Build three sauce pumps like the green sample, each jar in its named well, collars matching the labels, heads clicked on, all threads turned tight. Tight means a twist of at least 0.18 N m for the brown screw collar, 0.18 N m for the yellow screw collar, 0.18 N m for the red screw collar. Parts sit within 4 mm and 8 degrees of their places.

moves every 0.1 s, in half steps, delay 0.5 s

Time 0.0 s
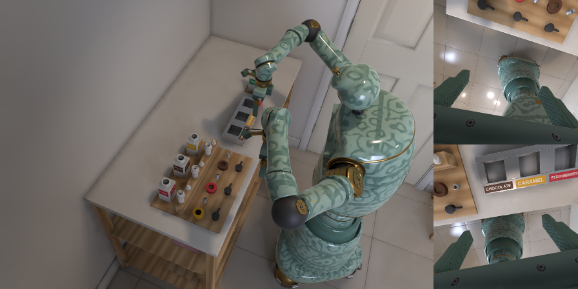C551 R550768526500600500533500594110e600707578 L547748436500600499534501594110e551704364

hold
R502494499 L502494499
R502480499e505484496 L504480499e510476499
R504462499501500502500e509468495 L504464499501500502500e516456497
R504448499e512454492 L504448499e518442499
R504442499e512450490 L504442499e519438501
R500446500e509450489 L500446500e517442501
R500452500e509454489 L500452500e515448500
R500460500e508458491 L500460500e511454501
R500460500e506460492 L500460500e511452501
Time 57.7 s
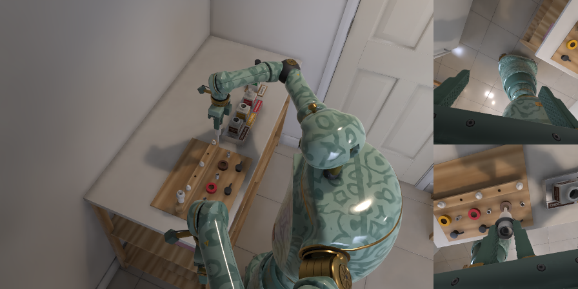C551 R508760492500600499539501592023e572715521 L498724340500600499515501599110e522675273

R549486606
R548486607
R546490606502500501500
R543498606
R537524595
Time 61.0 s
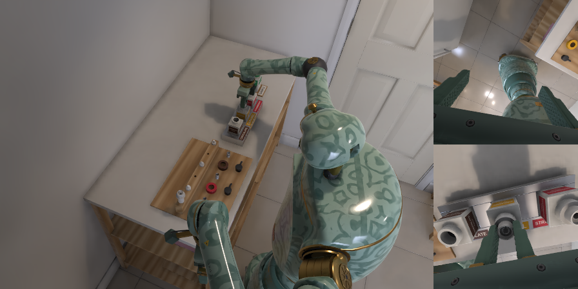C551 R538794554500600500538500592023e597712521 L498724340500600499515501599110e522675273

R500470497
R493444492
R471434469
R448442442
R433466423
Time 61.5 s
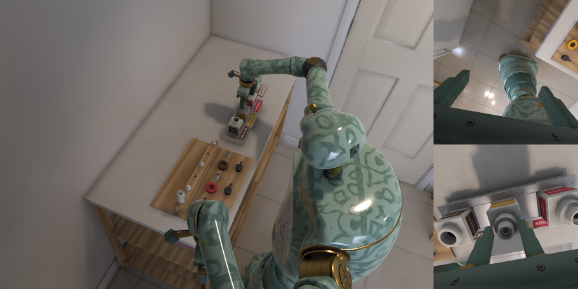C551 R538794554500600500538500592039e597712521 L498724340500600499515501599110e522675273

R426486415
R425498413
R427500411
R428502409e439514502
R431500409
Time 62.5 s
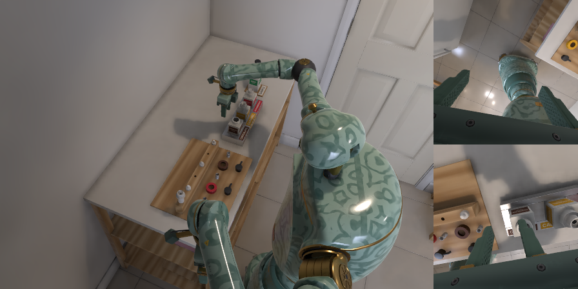C551 R514781526500600500539500592039e585715522 L498724340500600499515501599110e522675273

R449502398
R453502396
R456500395e420500463
R457500394e425502460
R460500393e423502453
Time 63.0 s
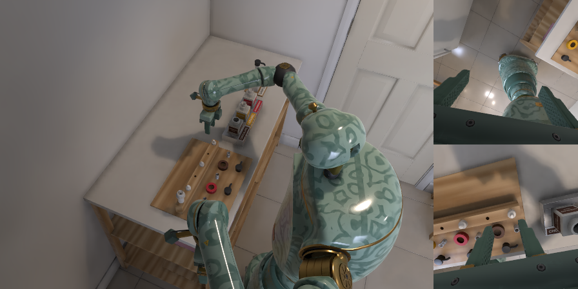C551 R497781501500600500539500592039e567719519 L498724340500600499515501599110e522675273

R464500391e426504448
R468500389
R469502390
R471502391
R471506394
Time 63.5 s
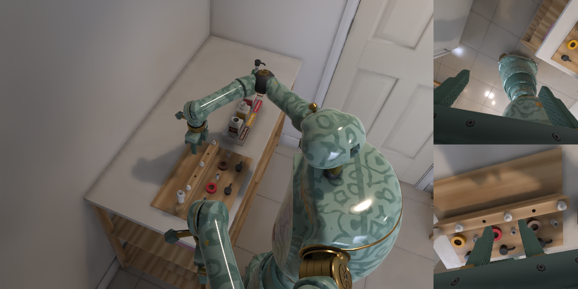C551 R484782474500600500539500592039e546721510 L498724340500600499515501599110e522675273

R475512402500500500500
R484522431
R493528462
R500520487
hold
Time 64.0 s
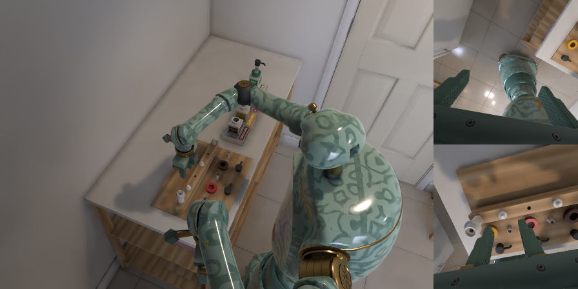C551 R475783446500600500539500592039e528722495 L498724340500600499515501599110e522675273

R500500500
hold
hold
R502514501
R503530502
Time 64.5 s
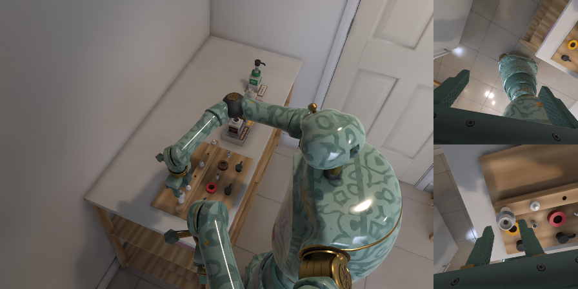C551 R471788430500600500539500592039e520725483 L498724340500600499515501599110e522675273

R502532501
R500524500
R500514500
R502504501
hold
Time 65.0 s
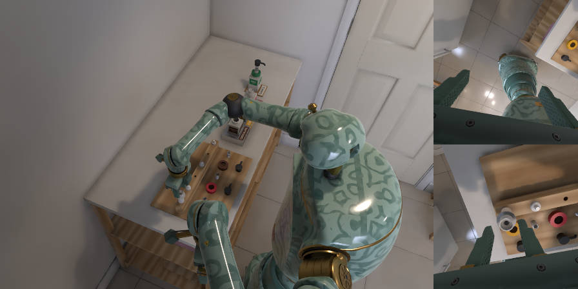C551 R471789430500600500539500592039e520725483 L498724340500600499515501599110e522675273

hold
R500498500500500500479
hold
hold
hold
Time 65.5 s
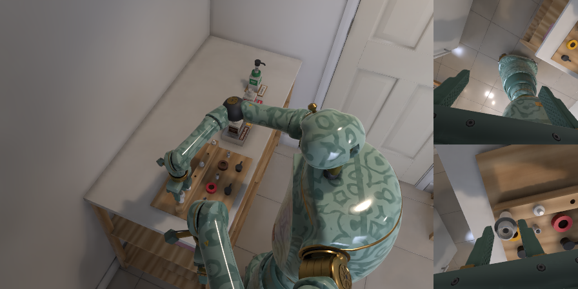C551 R471795430500600500539500592039e520729482 L498724340500600499515501599110e522675273

R501494498
R501470498
R502442501
R502414501
R504398505
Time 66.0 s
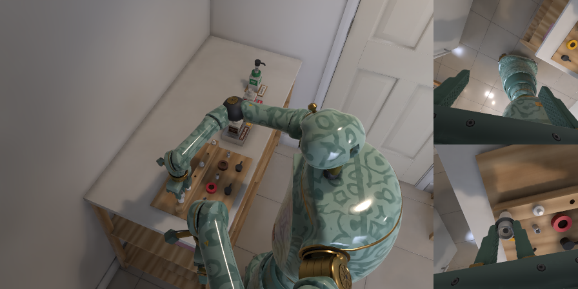C551 R471794430500600500539500592023e520728482 L498724340500600499515501599110e522675273

R513400530
R523418559
R533442584
R539462599
R543476604e571498575
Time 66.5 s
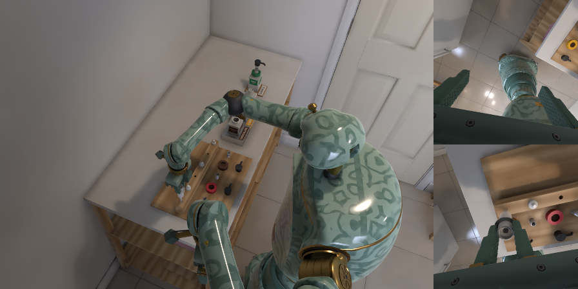C551 R472781430500600500539500592023e520722484 L498724340500600499515501599110e522675273

R544484605
R546486606
R547486604
R550486604
R554486602
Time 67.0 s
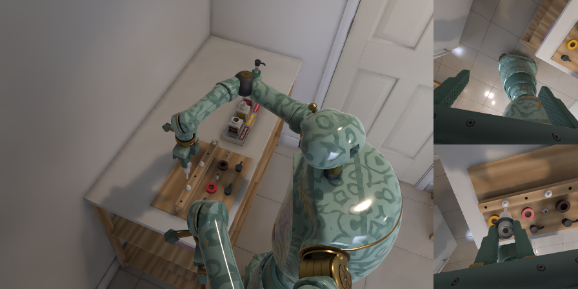C551 R479765449499600500539500592023e529711497 L498724340500600499515501599110e522675273

R555484600
R556484599500500500500
R559484598
R560486597
R561486595
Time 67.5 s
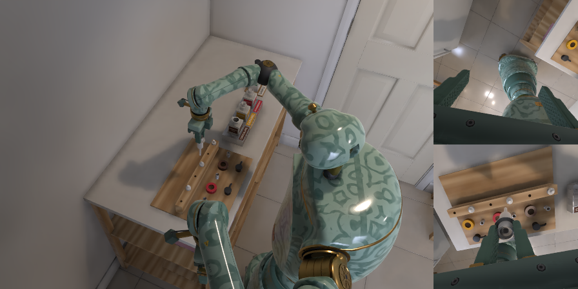C551 R491761475500600500539500592023e549711513 L498724340500600499515501599110e522675273

R564486592
R567484592
R568486590
R568496590
R564514585
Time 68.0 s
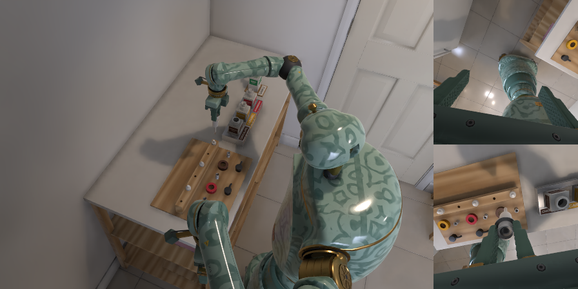C551 R505757500499600500539501592023e572711521 L498724340500600499515501599110e522675273

R551548565
R534580542
R516596522
R504596508
R500578500
